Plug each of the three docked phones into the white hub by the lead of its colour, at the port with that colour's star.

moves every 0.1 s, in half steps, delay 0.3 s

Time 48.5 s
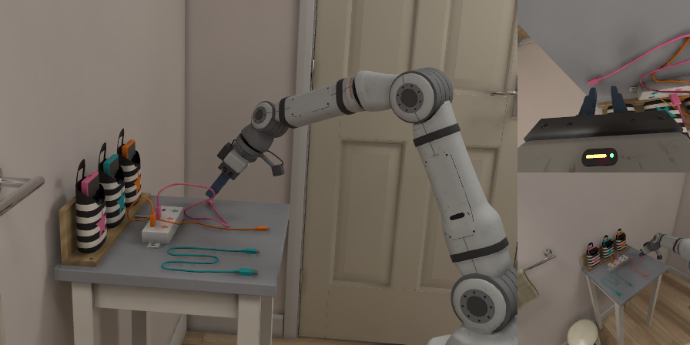C516 R477627645443581514476500403027e580554580

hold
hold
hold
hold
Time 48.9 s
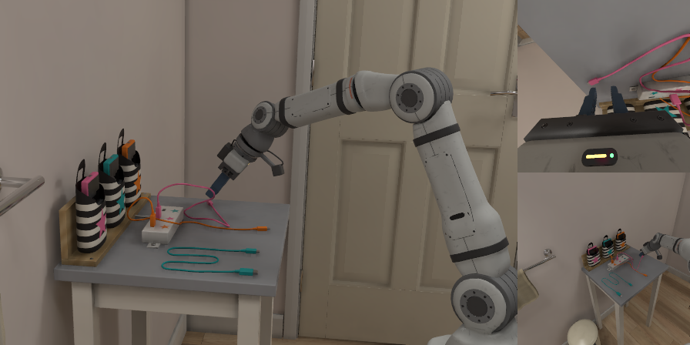C516 R477627645443581514476500403027e580554580

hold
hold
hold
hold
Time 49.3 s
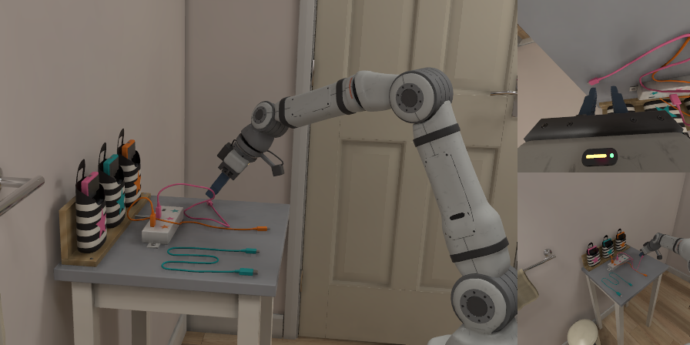C516 R477627645443581514476500403027e580554580

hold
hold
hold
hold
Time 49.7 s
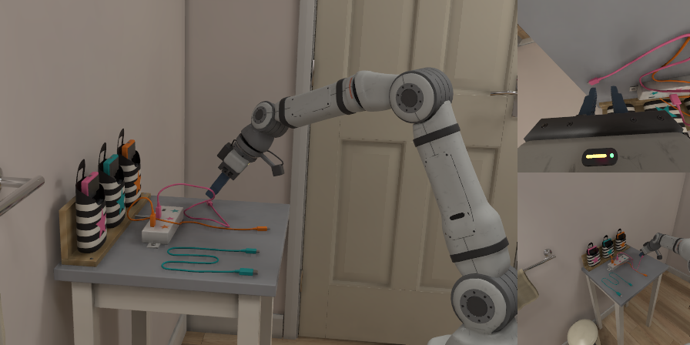C516 R477627645443581514476500403027e580554580

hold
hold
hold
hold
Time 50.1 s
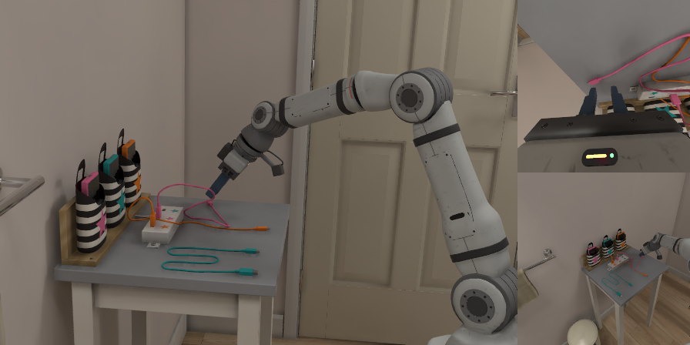C516 R477627645443581514476500403027e580554580

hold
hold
R501496503503498488500
R499492504509496475500
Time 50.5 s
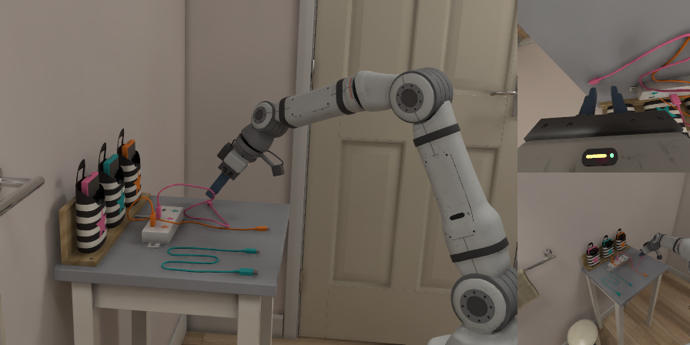C516 R477627645443581514476500403027e580554580

R497490508512496467500
R499490509514496464500
R499490512513496463500
R497490508514492464500
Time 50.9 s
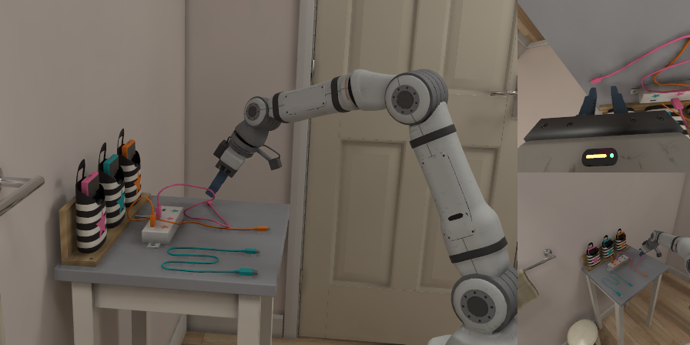C516 R477627645450585516478505403027e578555581

R498494506517468471500
R499498502517440478500
R502498501521418480500
R500500500524404478500
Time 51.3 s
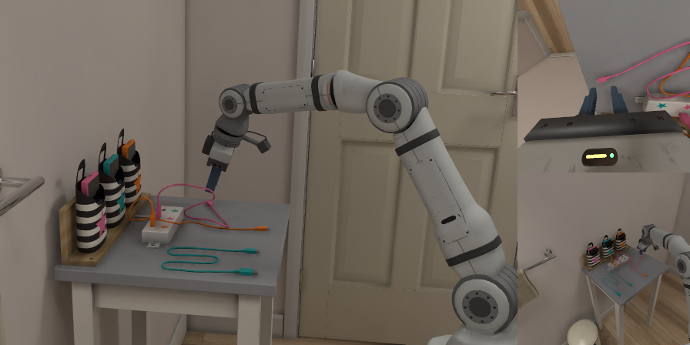C516 R477624647473593523485520403027e569560582

R501500498527398475500
R500500500525398473500
R500498500525398473500
R500500500525398473500
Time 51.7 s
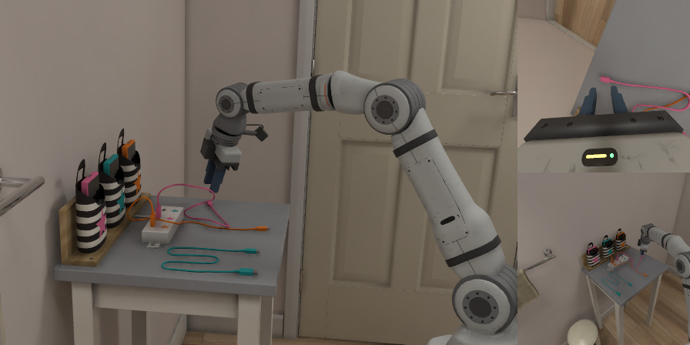C516 R477624647475594524550534420027e568561582

R500500500527396475500
R500500500527396475500
R502498501525398473500
R500498500525398473500
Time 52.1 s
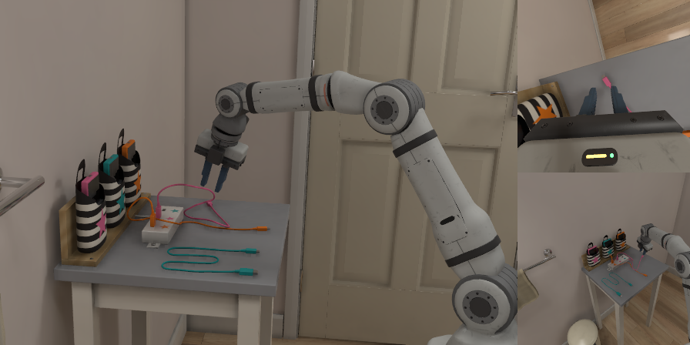C516 R477624647476594524594528484027e568561583

R500500500525396473500
R500500500527396475500
R500500500527398475500
R501500498527398475500
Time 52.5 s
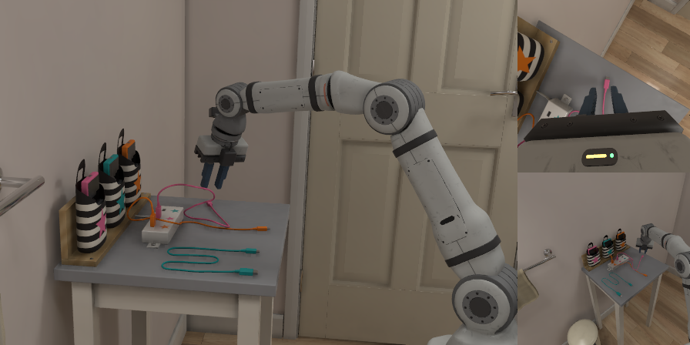C516 R477624647476594524582506557027e568561583

R501500498525396473500
R500498500525396473500
R499500502527398475500
R500500500527398475500
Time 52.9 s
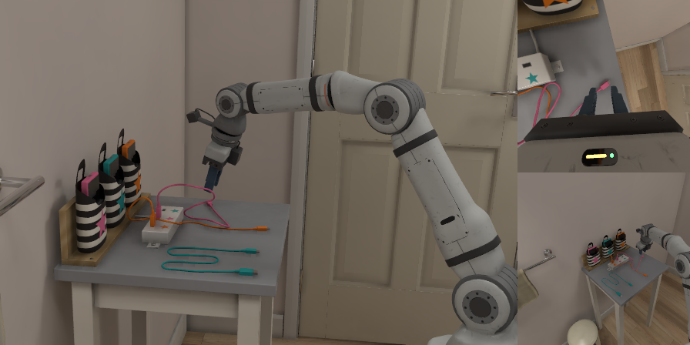C516 R477624647475594524519480596027e568561582

R501500498527396475500
R500500500525396473500
R502498501525398473500
R502500501527400475500
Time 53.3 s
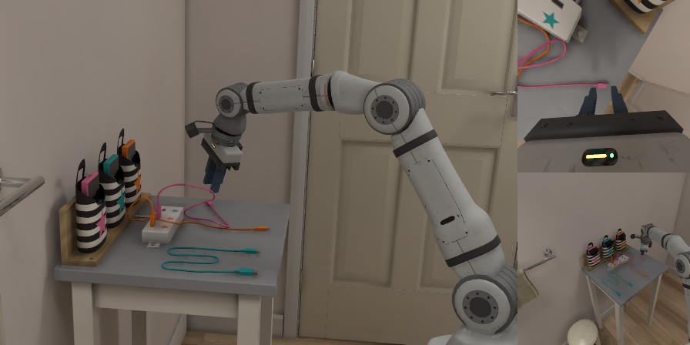C516 R477624647476594524445466576027e568561583

R500498500524410478500
R500500500521424480500
R499504504524454482500
R498508506532480485500
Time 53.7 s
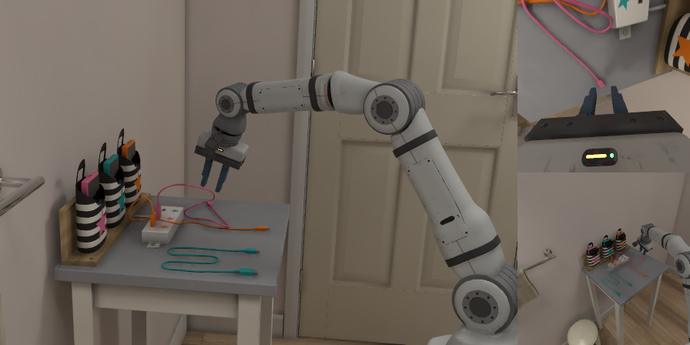C516 R477624647476594524407471520027e568561583

R497508505537492488500
R499508509537496488500
R499508509534496489500
R498508506528496490500
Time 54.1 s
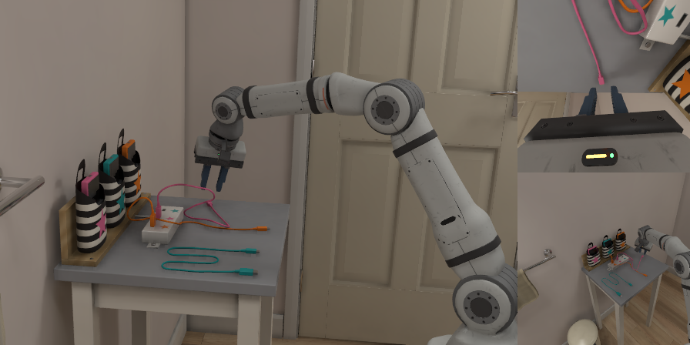C516 R477625648480591536403487479027e568560581

R499504504519498493500
hold
hold
hold
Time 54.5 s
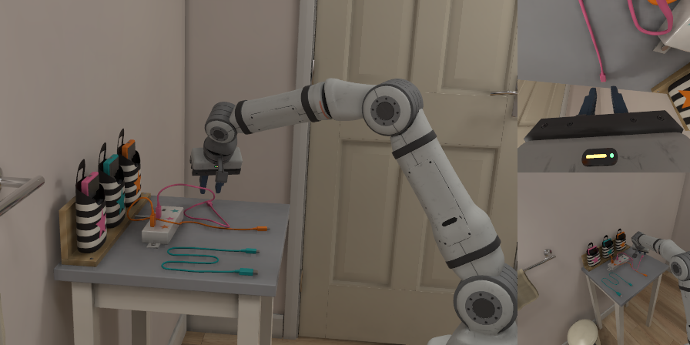C516 R476627650485582555403499474027e566560577

R500506500
R499514502502500501500
R501524503
R501528503502498501500
R501526503
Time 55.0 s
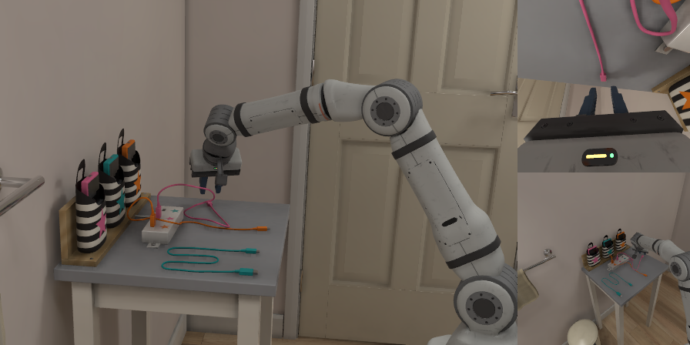C516 R476627650485581557403500475027e566560576

R500520500
R500514500
R500508500
R500504500
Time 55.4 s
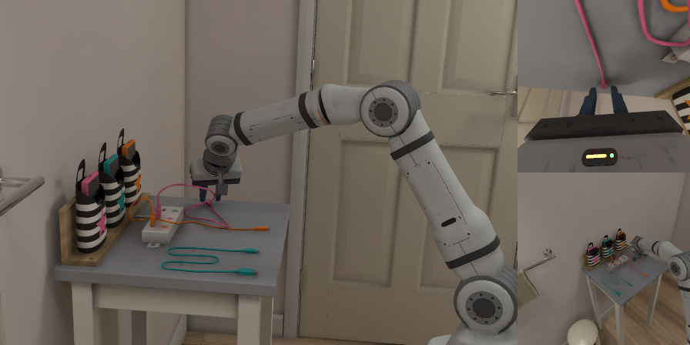C516 R476632651484580557403500474027e565561577

hold
hold
R500502500500500500474
hold
hold
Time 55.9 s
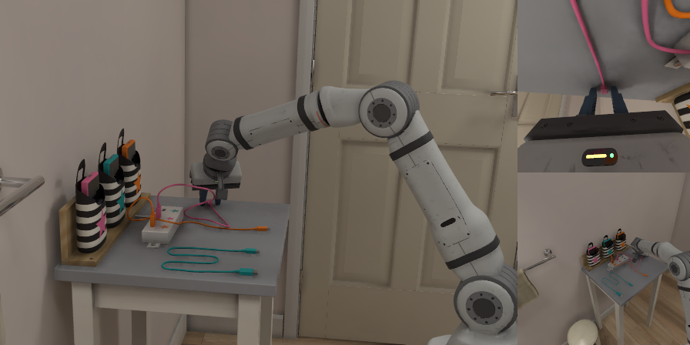C516 R476635651484580558403500474027e565561577

hold
hold
hold
hold
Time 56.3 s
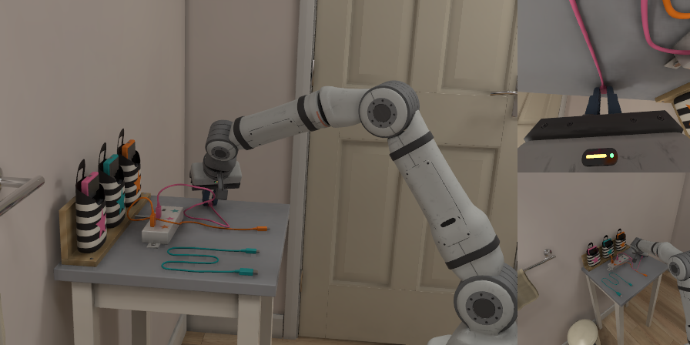C516 R476635651484580558404500474012e565561577

hold
R501488496496504502500
R502474489491508506500
R502454475488514511500
R501444460483520515500
R498446448479522517500
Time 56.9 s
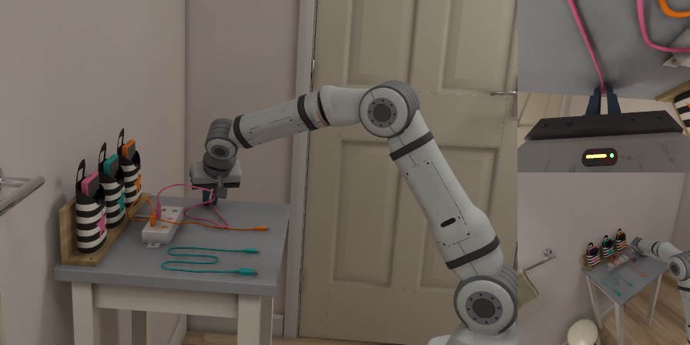C516 R476633650484581556403498476011e565561577

R495456446478522519500
R491466446478524519500
R487468443478524519500
R487468443478524519500
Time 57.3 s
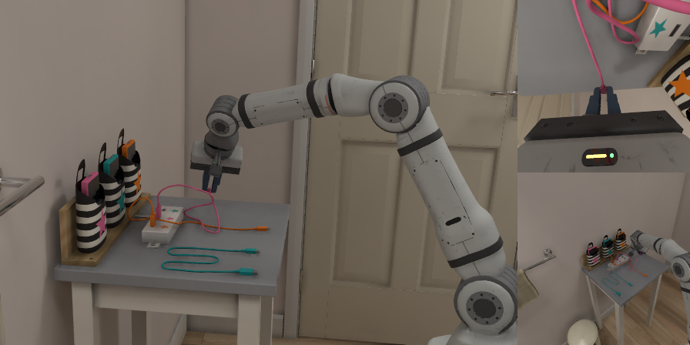C516 R476624643482585549402486488011e569558574

R490466443478524519500
R488468442476524518500
R488468442476524518500
R489468445478524519500
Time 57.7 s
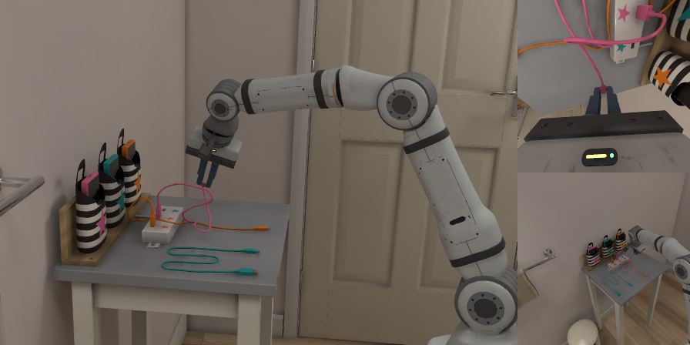C516 R474616629477590537405471511011e572556571

R489468445478524519500
R489470445478522519500
R487468448478522519500
R482468452478522519500
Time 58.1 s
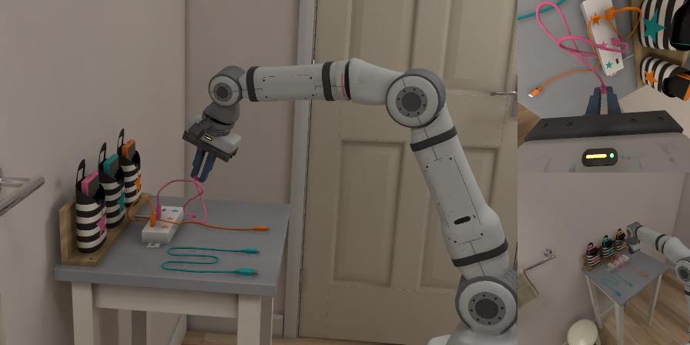C516 R471609617470592527414462533011e575554568

R472468455478522519500
R467466456478524519500
R464464457478524519500
R464466457478524519500
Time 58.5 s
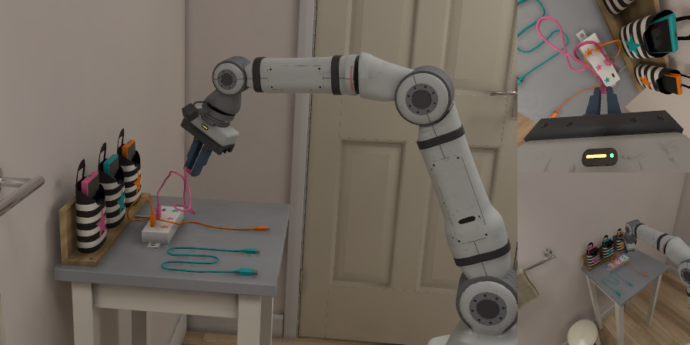C516 R469603607462591518425458551011e578552565

R464468457478524519500
R463470458478524519500
R462474460479522520500
R457478459479522520500
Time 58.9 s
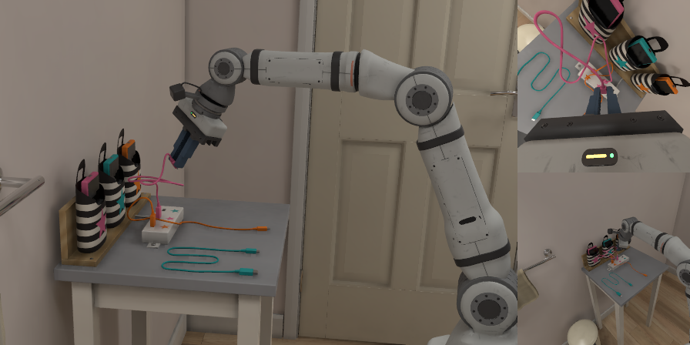C516 R460595597451587511443460572011e577552564

R455480460478524519500
R452482461478524519500
R452482461478524519500
R452480461477524520500
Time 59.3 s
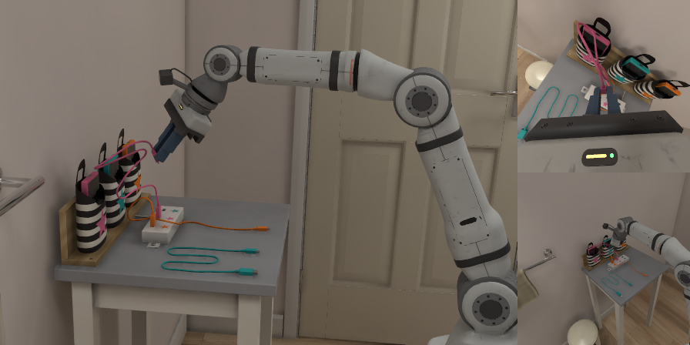C516 R453590589442581507460464584011e576552562

R451482462477524520500
R451486465479522520500
R448488473479522520500
R442496485478524519500
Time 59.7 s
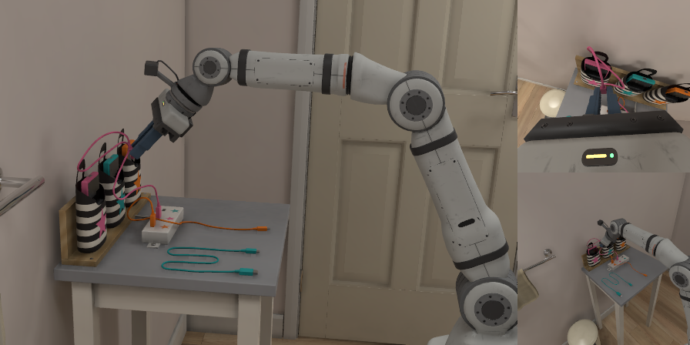C516 R442586580431573505483478596011e573553560

R441504499479522517500
R449512504484518516500
R461516505489512512500
R479514503494506506500
